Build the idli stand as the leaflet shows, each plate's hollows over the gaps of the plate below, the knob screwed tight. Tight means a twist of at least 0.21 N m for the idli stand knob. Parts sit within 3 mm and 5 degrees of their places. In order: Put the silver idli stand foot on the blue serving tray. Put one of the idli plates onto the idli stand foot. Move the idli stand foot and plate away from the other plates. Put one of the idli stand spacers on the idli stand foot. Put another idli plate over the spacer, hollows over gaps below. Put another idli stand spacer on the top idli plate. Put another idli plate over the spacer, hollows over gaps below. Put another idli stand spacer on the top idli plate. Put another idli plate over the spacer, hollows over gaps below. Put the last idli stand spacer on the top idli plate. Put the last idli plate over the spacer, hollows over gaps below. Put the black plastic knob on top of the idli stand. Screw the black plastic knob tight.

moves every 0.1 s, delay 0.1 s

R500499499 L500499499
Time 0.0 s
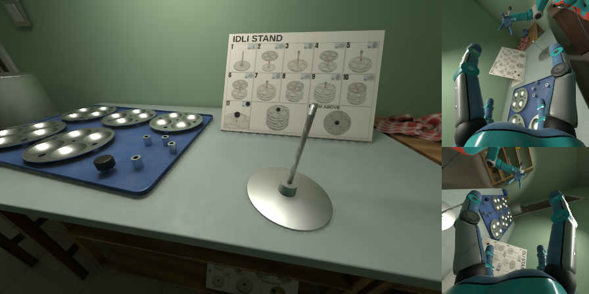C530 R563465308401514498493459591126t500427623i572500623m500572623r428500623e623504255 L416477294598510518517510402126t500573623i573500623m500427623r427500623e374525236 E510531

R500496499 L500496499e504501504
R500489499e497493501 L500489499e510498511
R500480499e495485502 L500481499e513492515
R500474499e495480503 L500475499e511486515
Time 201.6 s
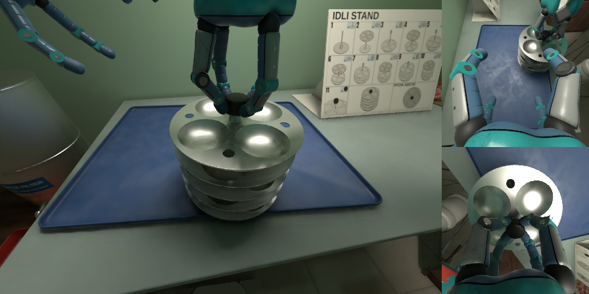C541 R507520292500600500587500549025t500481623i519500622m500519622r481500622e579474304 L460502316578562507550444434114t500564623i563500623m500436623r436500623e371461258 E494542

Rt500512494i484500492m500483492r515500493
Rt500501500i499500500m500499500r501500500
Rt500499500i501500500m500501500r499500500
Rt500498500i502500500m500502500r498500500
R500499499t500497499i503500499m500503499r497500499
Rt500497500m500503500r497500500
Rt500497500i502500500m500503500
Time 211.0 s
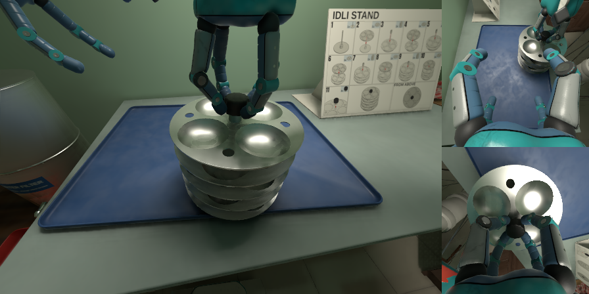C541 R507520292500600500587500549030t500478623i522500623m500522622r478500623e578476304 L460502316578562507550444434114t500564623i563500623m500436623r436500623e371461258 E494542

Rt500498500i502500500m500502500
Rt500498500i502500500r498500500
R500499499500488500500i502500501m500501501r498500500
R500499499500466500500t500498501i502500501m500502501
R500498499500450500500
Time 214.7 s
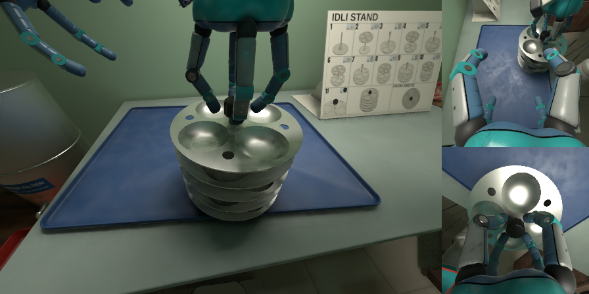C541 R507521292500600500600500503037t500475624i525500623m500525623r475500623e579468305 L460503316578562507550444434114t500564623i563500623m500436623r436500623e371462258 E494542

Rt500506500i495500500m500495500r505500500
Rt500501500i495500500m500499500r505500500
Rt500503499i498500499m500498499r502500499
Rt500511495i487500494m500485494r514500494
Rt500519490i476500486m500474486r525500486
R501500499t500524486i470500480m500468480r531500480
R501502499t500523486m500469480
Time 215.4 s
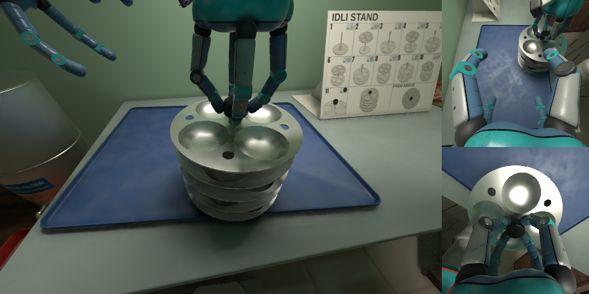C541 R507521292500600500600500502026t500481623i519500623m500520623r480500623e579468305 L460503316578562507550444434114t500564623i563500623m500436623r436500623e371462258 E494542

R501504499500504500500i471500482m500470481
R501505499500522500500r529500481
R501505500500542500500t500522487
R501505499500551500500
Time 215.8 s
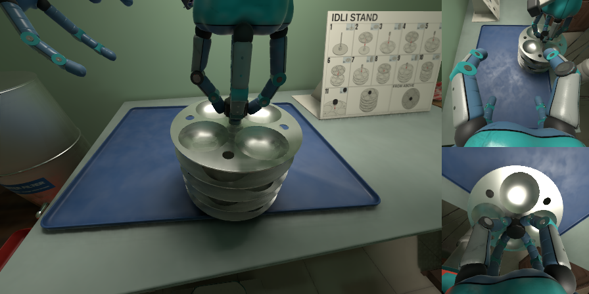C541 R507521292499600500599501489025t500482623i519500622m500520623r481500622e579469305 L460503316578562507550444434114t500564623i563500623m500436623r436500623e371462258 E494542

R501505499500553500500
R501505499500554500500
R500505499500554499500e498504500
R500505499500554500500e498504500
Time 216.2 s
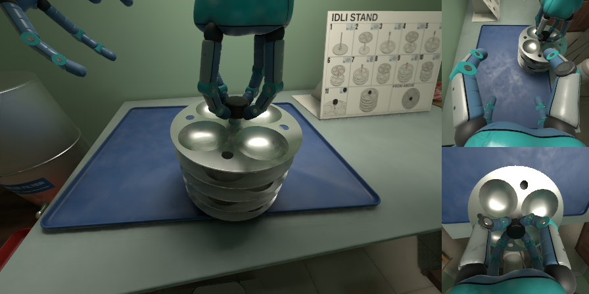C541 R507521293500600501564501423025t500482623i519500622m500520622r481500622e579470305 L460503316578562507550444434114t500564623i563500623m500436623r436500623e371462258 E494542

R500505499500553500500e500505500
R500505499500553500500
R500505499500554500500
R500505499500554500500
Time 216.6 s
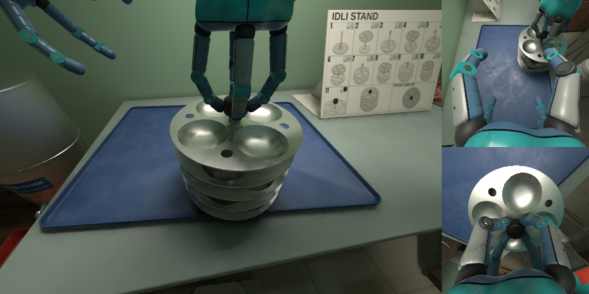C541 R507521293500600500490500401025t500482623i519500622m500520622r481500622e578470305 L460502316578562507550444434114t500564623i563500623m500436623r436500623e371461258 E494542

R500505499500554500500
R500505499500554500500
R500505499500554501500
R499504499500554501500
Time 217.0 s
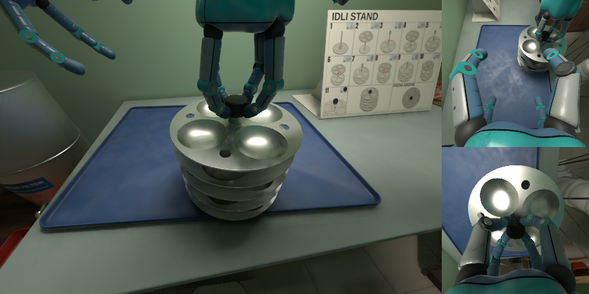C541 R507521293500600500422500437025t500482623i519500622m500520622r481500622e579472305 L460502316578562507550444434114t500564623i563500623m500436623r436500623e371461258 E494542

R499504499500555500500
R499505499500555500500
R500505499500555500500
R501504500500555500500
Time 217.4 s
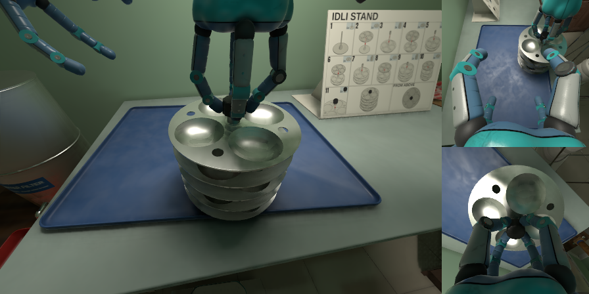C541 R507521292500600500401500511025t500482623i519500622m500520622r481500622e579474305 L460502316578562507550444434114t500564623i563500623m500436623r436500623e371461258 E494542

R501504500500551500500
R501504500500533500500
R501504499500514499500
hold
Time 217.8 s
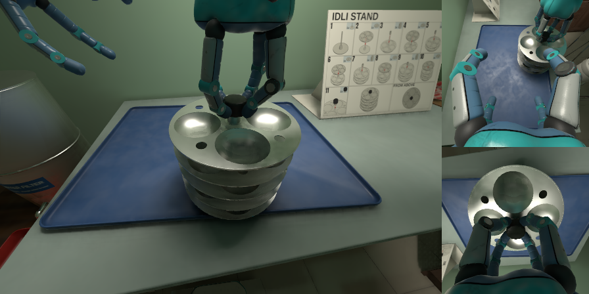C541 R507521292499600500427499569025t500482623i519500622m500520622r481500622e579476304 L460502316578562507550444434114t500564623i563500623m500436623r436500623e371461258 E494542

hold
hold
R501501499t500511495i484500493m500483493r516500493
R501499499t500499500i499500500m500499500r501500500
R500498499t500499500i501500500m500501500r499500500
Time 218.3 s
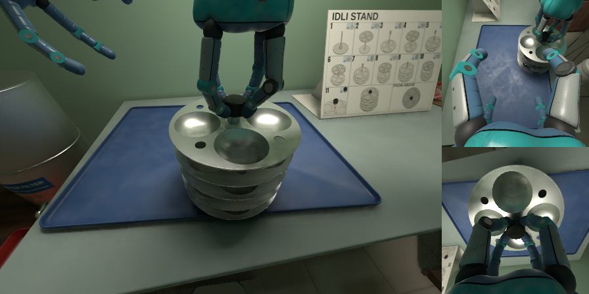C541 R507521292500600500429500571025t500482623i519500622m500521623r480500622e578476304 L460502316578562507550444434114t500564623i563500623m500436623r436500623e371461258 E494542

R500499499500501500500t500498500i502500500m500502500r498500500
Rt500497499i503500499m500503499r497500499
R501498499t500491500i508500500m500508500r493500500
R501493499t500484500i517500500m500516500r484500500
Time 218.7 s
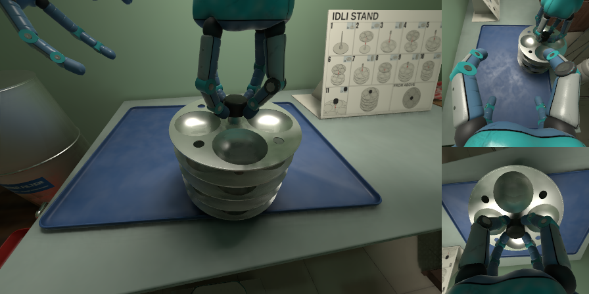C541 R507520292500600500430500571031t500479623i522500622m500523623r477500623e578475304 L460502316578562507550444434114t500564623i563500623m500436623r436500623e371461258 E494542

R500487499t500484500i516500501r485500500
R500480498r489500500
R500474496e499476502
R501471488m500502500e501467502
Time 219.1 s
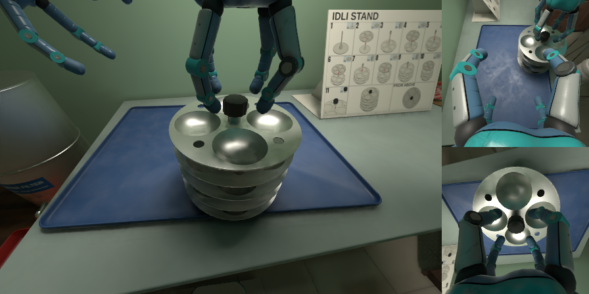C541 R507516292500600500430500571063t500462623i537500623m500538623r463500623e578473305 L460502316578562507550444434114t500564623i563500623m500436623r436500623e371461258 E494542

R501471480
R502474477
R502478477e495480499
R502483482e499479499
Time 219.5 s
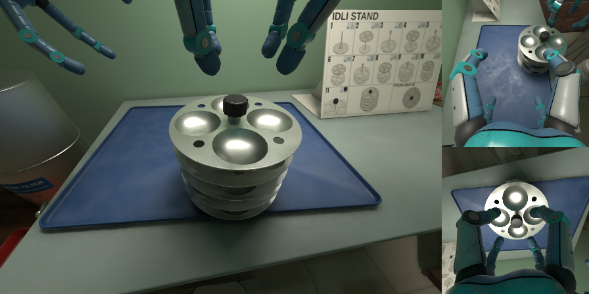C541 R508504285500600500430500571066t500460623i539500623m500539623r461500623e577461305 L460502316578562507550444434114t500564623i563500623m500436623r436500623e371461258 E494542

R501488488e499481498
R500494493
hold
hold
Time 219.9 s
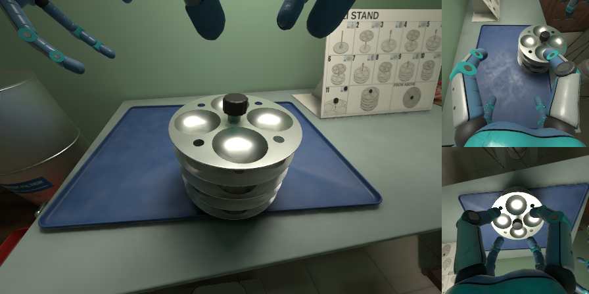C541 R509499280500600500430500571066t500460623i539500623m500539623r461500623e576453305 L460502316578562507550444434114t500564623i563500623m500436623r436500623e371461258 E494542

hold
hold
hold
hold
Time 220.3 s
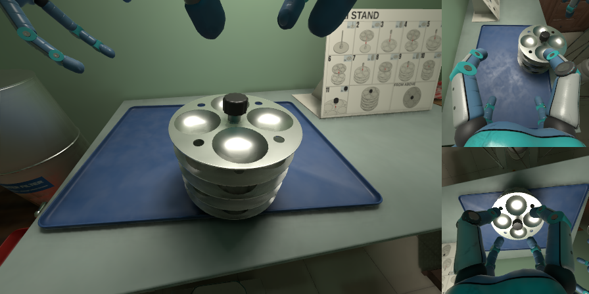C541 R509499280500600500430500571066t500460623i539500623m500539623r461500623e576453305 L460502316578562507550444434114t500564623i563500623m500436623r436500623e371461258 E494542

hold
hold
hold
hold
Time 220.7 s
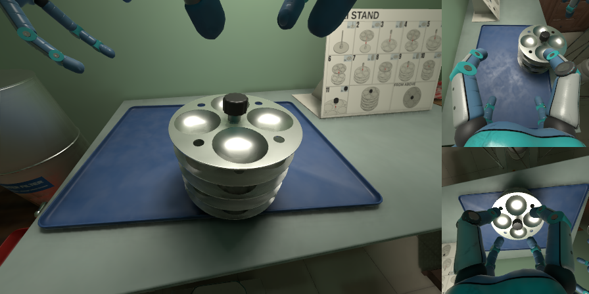C541 R508499280500600500430500571066t500460623i539500623m500539623r461500623e576453304 L460502316578562507550444434114t500564623i563500623m500436623r436500623e371461258 E494542

done
